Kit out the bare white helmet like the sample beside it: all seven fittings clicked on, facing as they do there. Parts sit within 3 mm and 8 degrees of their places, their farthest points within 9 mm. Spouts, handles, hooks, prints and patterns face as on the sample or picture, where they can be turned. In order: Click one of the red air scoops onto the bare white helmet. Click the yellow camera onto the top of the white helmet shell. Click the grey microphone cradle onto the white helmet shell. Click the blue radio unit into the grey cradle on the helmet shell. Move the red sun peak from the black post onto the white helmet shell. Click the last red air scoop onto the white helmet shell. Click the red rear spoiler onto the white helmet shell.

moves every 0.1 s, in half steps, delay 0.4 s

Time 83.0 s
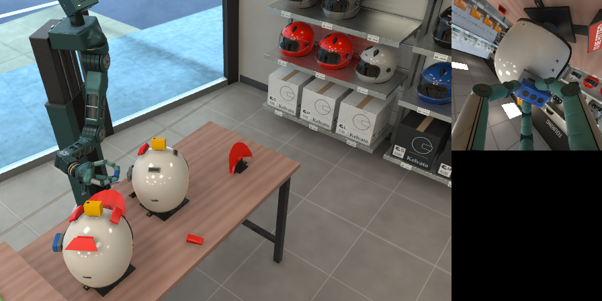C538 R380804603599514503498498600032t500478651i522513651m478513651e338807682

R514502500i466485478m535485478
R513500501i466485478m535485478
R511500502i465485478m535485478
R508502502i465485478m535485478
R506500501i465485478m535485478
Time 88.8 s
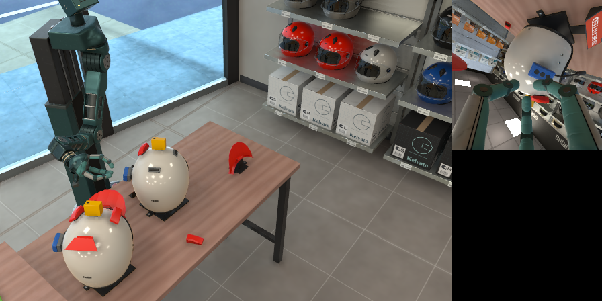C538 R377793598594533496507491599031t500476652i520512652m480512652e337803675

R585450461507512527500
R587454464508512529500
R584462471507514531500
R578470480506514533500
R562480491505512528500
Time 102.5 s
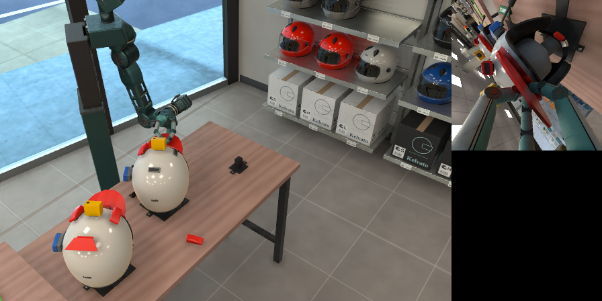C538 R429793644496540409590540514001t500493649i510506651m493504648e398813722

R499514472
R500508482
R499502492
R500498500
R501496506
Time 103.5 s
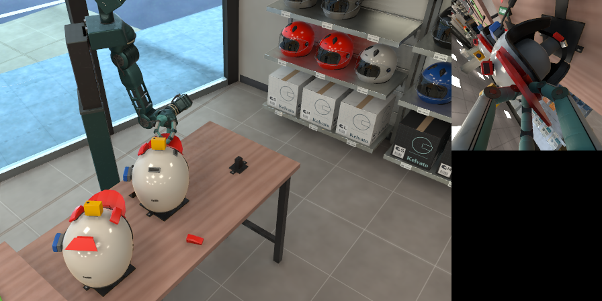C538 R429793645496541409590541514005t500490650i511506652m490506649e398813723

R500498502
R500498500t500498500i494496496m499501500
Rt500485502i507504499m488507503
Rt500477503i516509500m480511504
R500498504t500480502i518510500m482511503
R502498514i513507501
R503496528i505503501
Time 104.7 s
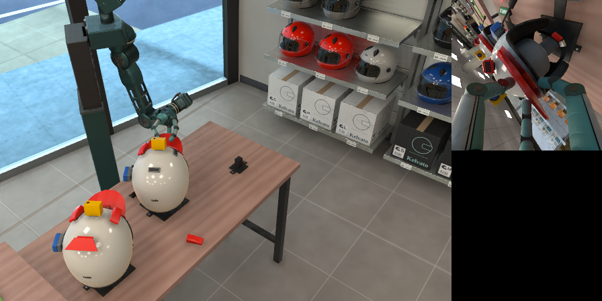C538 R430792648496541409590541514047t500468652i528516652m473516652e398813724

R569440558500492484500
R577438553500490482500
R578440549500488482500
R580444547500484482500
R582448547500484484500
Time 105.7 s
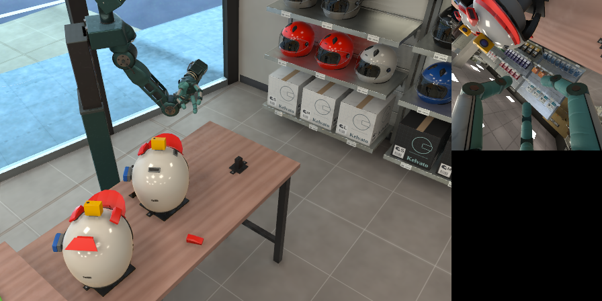C538 R461766678519538409594520528058t500463652i532518653m467519652e428801734

R585468558500478486500
R586472562500478486500
R582478565502478486500
R581482569504476485500
R577486574504476485500
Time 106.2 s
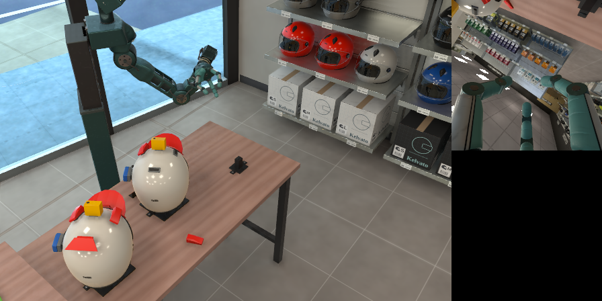C538 R486754693539533414590507544058t500463652i532518653m467519652e440789743

R574492578504478485500
R568498579507478487500
R557502572509480489500
R544506563509484489500
R532506551507488491500
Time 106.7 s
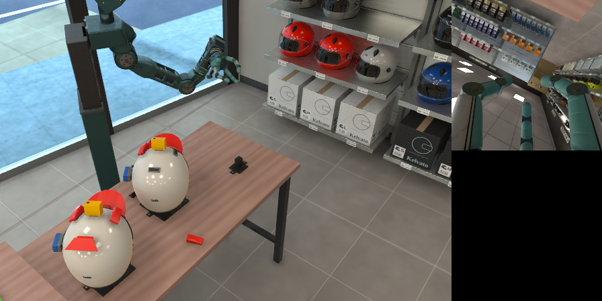C538 R509749711559529425579495561058t500463652i532518653m467519652e446780752

R522506536505490493500
R510504519504494496500
hold
R500500500
hold
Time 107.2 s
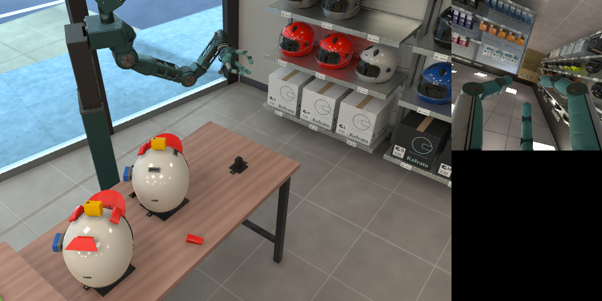C538 R523749730573526437568483571058t500463652i532518653m467519652e447774760

hold
R500490500e500490500
R500474500e500474500
R498460498e500460500
R498450498e502452500
R500444500e504448502
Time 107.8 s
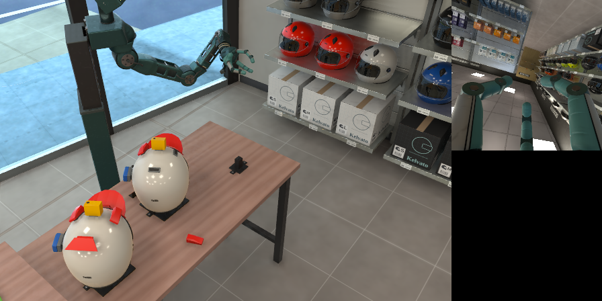C538 R525750733575526439566480573058t500463652i532518653m467519652e447774761

R500450500e502452502
R500458500e500456500
R500462500e498460498
R500472500e496466498
R500488500
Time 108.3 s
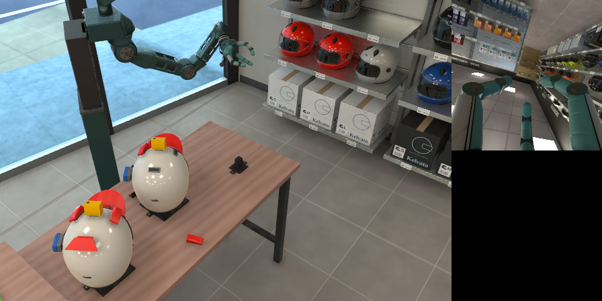C538 R525738732575526439566480573058t500463652i532518653m467519652e447763761

hold
hold
hold
hold
hold
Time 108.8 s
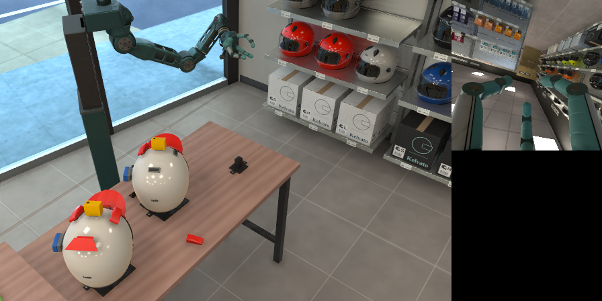C538 R525730732575526439566480573058t500463652i532518653m467519652e447754760

B498500496
B495500489
B491500481
B488500473
B485501465
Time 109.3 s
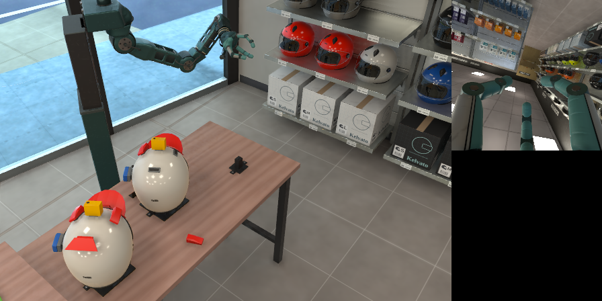C538 R525730732575526439566480573058t500463652i532518653m467519652e447754761

R497498496 B481501458
B478501453
R498498499 B475501448
R498498499 B473502441
B470502435
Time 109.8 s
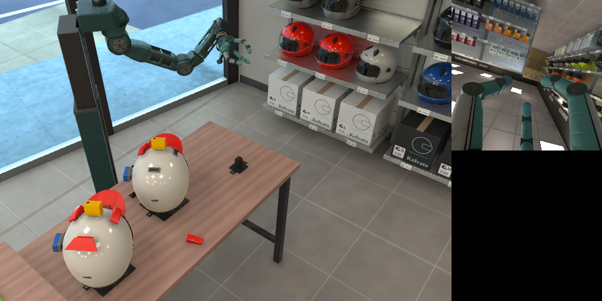C538 R519730715569526432572480566058t500463652i532518653m467519652e444754752

B468502431
B466502428
B464503423
R497498499 B463503421
R497498499 B462503420
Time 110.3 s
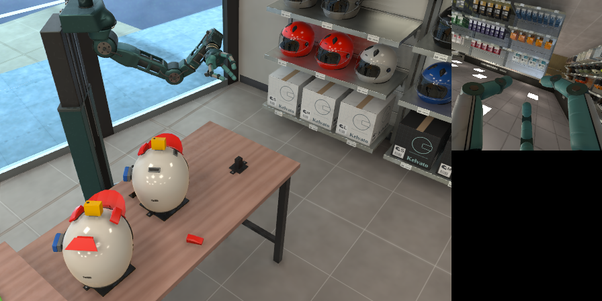C538 R499730678553526419585480549058t500463652i532518653m467519652e435754731

B462503419
R500500503 B461503416
B461503416
B461503417
B462503418
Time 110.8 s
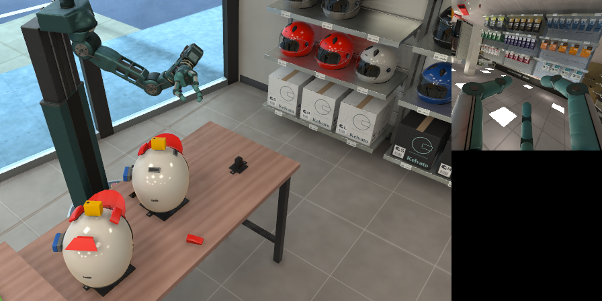C538 R459730636527526407596480522058t500463652i532518653m467519652e414754706

B463503421
B464503424
B466503428
B468503432
B470503437
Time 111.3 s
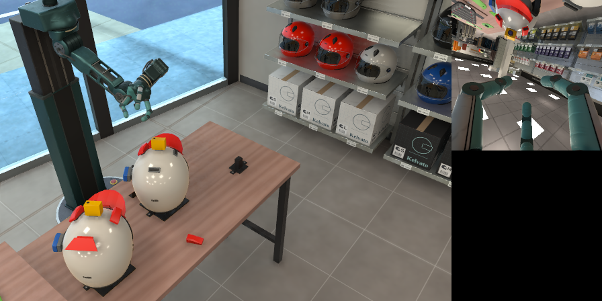C538 R405730606496526403598480491058t500463652i532518653m467519652e385755687

R504500501 B472502443
B475502449
B478502454
B481502459
B485501467
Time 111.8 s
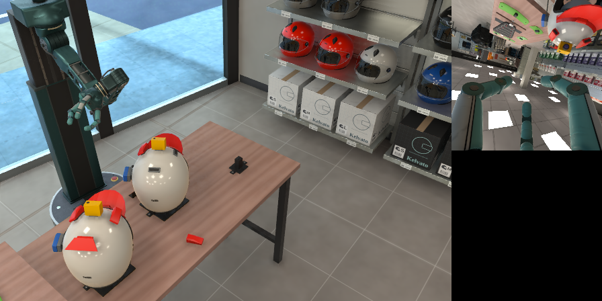C538 R355730596471526408592480466058t500463652i532518653m467519652e355755679

B488501474
R504500498 B491501480
B495501487
R504500500
B504501497
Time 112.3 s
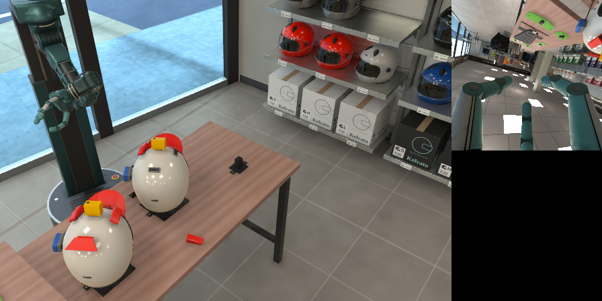C538 R325730596457526413585480452058t500463652i532518653m467519652e337754678

B511501498
B519501497
B526501495
B533500492
B540500492
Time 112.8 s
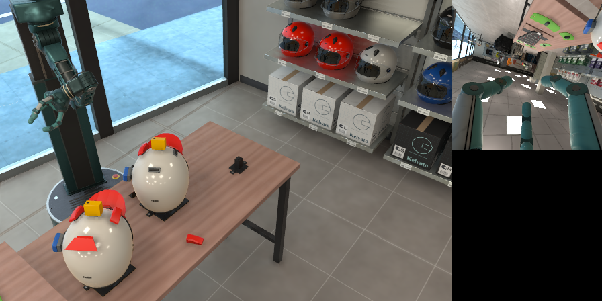C538 R321729596455526414584480450058t500463652i532518653m467519652e333754678

B546500493
B551500494
B556499494
R502502498 B561499494
B565499496
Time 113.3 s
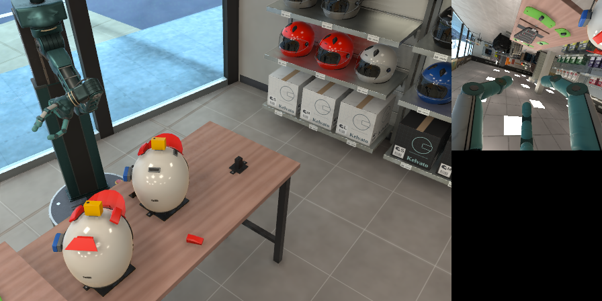C538 R331730581456526414584480450058t500463652i532518653m467519652e341754665

B568499497
B570499497
B571499498
B572499499
B572499500
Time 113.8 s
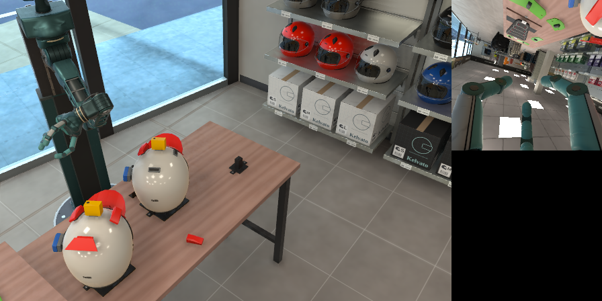C538 R346730553455526414584480450058t500463652i532518653m467519652e356754638

B571499500
B570499501
B568499502
B564499502
B560499502
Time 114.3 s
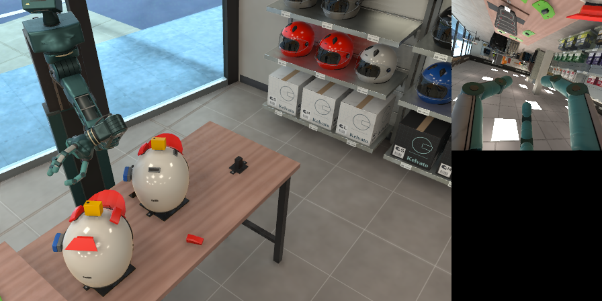C538 R364730519455526415584480449058t500463652i532518653m467519652e375754604

B555499502
B551500503
B545500503
B539500501
B532500500
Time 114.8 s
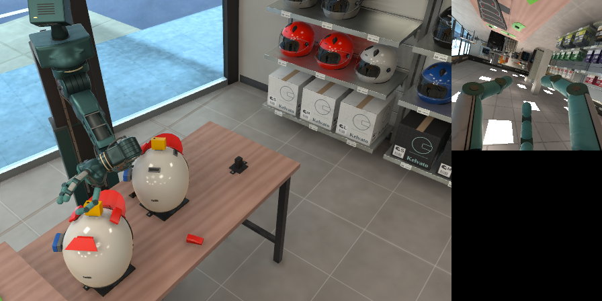C538 R381730488454526415584480449058t500463652i532518653m467519652e392754572

B525500500
B518500500
B511500500
hold
hold
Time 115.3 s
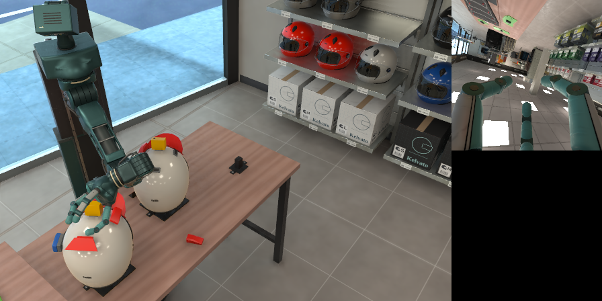C538 R392730469455526415584480450058t500463652i532518653m467519652e403754552

hold
hold
hold
hold
hold
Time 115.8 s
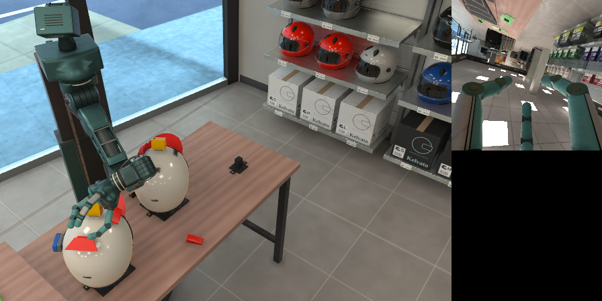C538 R394730466455526414584480450058t500463652i532518653m467519652e406754548

hold
R516504497498496496500
R537510489495494492500
R557520485493490487500
R571530486493488485500
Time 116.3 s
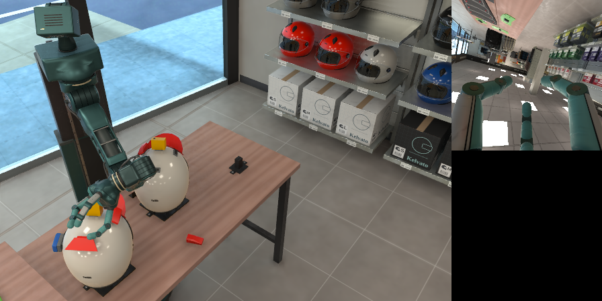C538 R394730466455526414584480450058t500463652i532518653m467519652e406754548

R581542493492486479500
R584554499490488473500
R584568509490490469500
R577576518491492467500
R566582525493494465500
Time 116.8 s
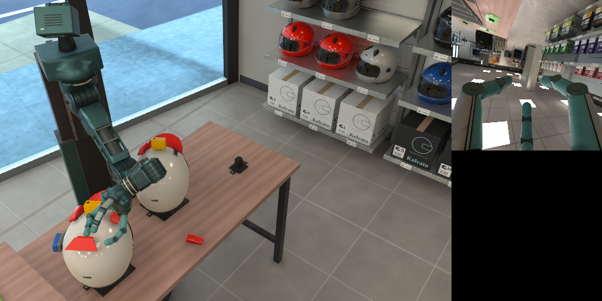C538 R407735463464525410585469458058t500463652i532518653m467519652e409753549

R558588533497496466500
R547590540499500464500
R538590545501504464500
R534590551503506464500
R532590553507508464500
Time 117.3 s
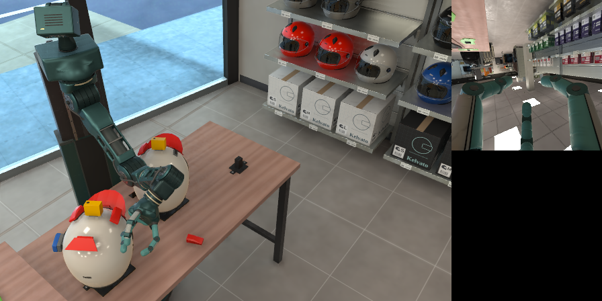C538 R428755467478526406574442467058t500463652i532518653m467519652e413759557

R534586555511510465500
R536580555515510465500
R540574553519512467500
R544568552521512470500
R546560552524510472500
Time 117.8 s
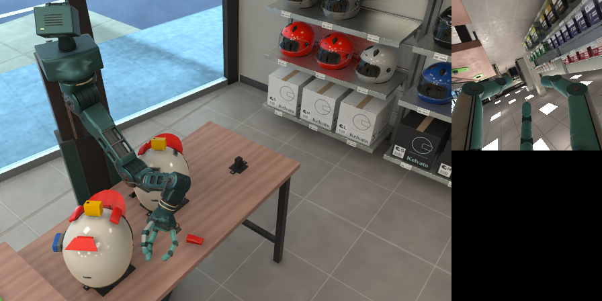C538 R439780480483534408549422462058t500463652i532518653m467519652e411769567

R542556552528510474500
R540552553530510476500
R536550555532510479500
R529550559532510481500
R525548560534510483500
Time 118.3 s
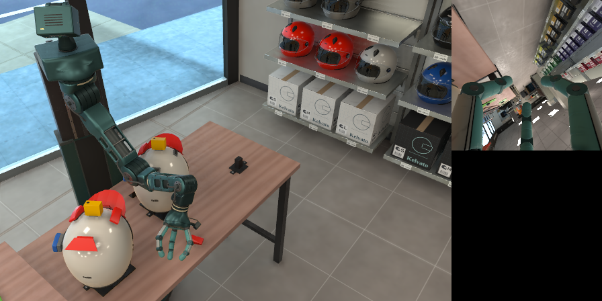C538 R450799495486555418521420443058t500463652i532518653m467519652e411771571

R521548564533510485500
R517544566533512485500
R512544569535512485500
R510542569537510487500
R508538571537510489500
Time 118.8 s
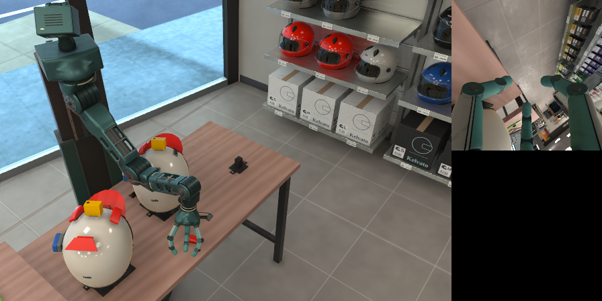C538 R459814512491579439501439421058t500463652i532518653m467519652e413771572

R506536573535512491500
R504534573535512491500
R504532571535510493500
R501532562533510495500
R502530552526508496500
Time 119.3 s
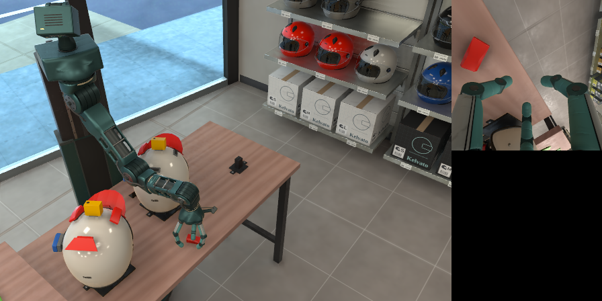C538 R462825532496595468486468406058t500463652i532518653m467519652e410773573

R501530536518506495500
R500530524512504497500
R499518510506502498500
R500506502
hold
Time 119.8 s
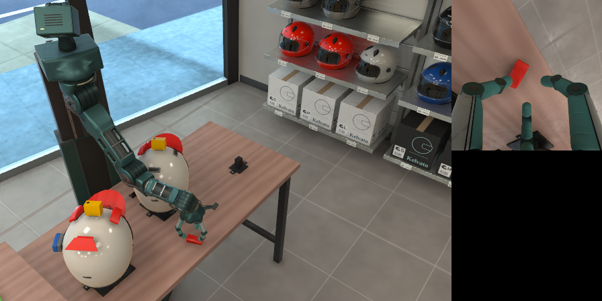C538 R463834549499600496476496403058t500463652i532518653m467519652e407776575

hold
R498514500
R498528500
R498538500
R500540500
R500534500
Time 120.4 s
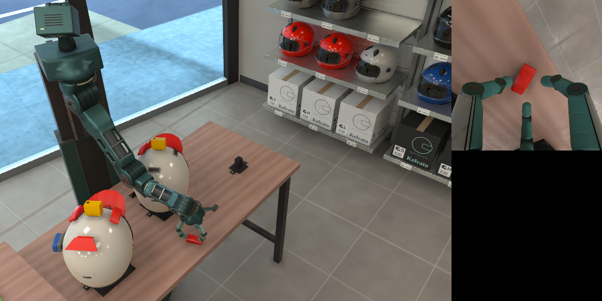C538 R463837551500600500475500403058t500463652i532518653m467519652e406777575

R500522500
R498512500
hold
hold
Rt500503500i497499500m502499500
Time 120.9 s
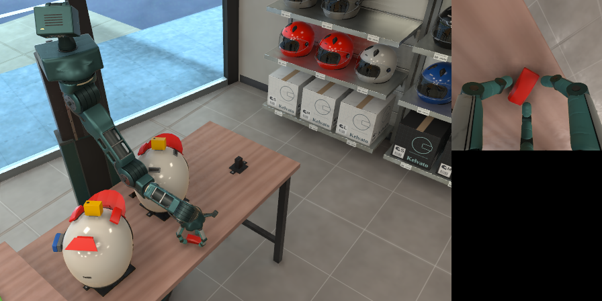C538 R463847551500600500475500403058t500463652i532518653m467519652e407776574

Rt500508500i492496500m507496500
Rt500512500i490494500m510494500
Rt500507500i495497500m510494500
Rt500499500i499500500m504498500
Rt500499499m505497499
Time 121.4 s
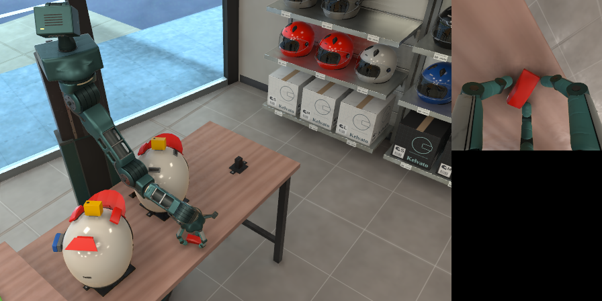C538 R463848551500600499475500403057t500463652i532518653m468519652e407776574

R500504502t500511496i488493495m511494495
Rt500521492i477487489m522487489
Rt500528488i471483483m529483483
Ri474485485
Rm526485485
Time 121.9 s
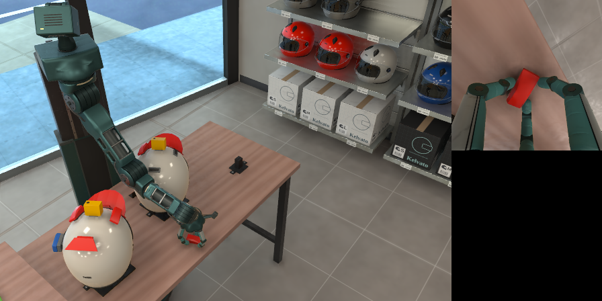C538 R463848551500600499475500403045t500468653i526515653m474515653e407776574

Ri478487487m519488489
Ri479487487m517489491
R500500500i479486487m516489491
R500490500i479486487m516489491
R502476502500500500500i479485487m516488490
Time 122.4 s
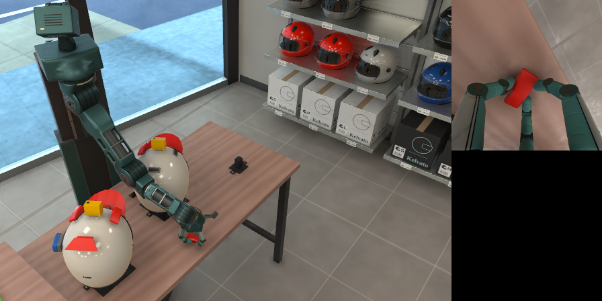C538 R463848551500600500475500403032t500468653i519511650m483510649e407776574

R508460505502500502500i480485487m516488490
R515444507i480484487m515488491
R529430512504502506500i480484487m515487491
R541424519505504510500i481484487m515487491
R550420526505504512500t500530487i481483487m514487491
R553418536503504512500i481483487m514486491
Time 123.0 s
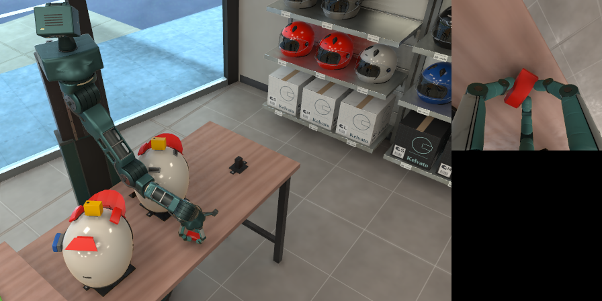C538 R463843552500600500475500403032t500468653i519511651m483510649e407776575

R553418544501506510500i482482487m514486491
R550422552499506508500i482482487m513486491
R547424560496508506500i482482487m513486491
R543428566492508505500i482481487m513486491
R541432570490508503500i483481488m512486492
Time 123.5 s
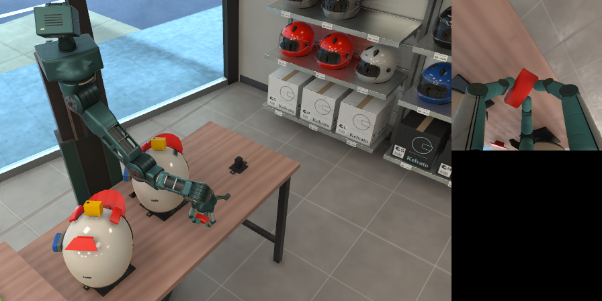C538 R474823558491600503472501404032t500468653i519511651m483510650e418767574

R542432572488510503500i483481487m512486492
R542432572488510503500i483481487m512486492
R542432572488510503500t500530486i483481487m511486492
R540432572488510503500i483481487m511486492
R538430571488508503500i484480488m511486493
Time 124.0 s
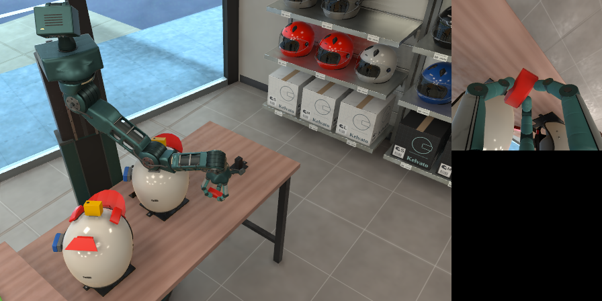C538 R486802574486599499465494406032t500468653i519511651m483510650e429760582

R534430571488508503500i484480488m510486493
R529434569488508501500i484480488m510486493
R521442562488506501500i484480488m510485493
R514452553488504501500i485480488m509485493
R509464543490504499500t500531486i485480488m509485493
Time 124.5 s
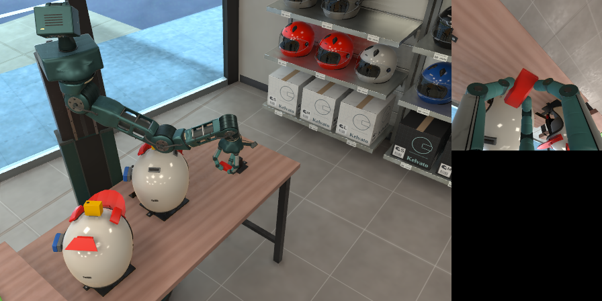C538 R497784593482598488457481412033t500468653i519511651m483510650e440748595

R504474530494504498500i485479488m508485494
R501486516496502500500i485479488m508485494
Ri486479488m508485494
Ri486479489m507485494
Ri486479488m507485494
